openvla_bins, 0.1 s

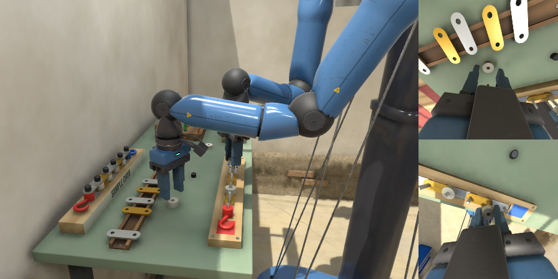R 71 56 895, 0 93 36, -38 -33 86, 28. L -96 130 791, 0 93 36, 60 -29 74, 40. Base. Camera 452, 1 -93 -36

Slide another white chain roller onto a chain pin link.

127 130 129 128 128 128 0 128 133 130 128 128 128 109 128 128 128
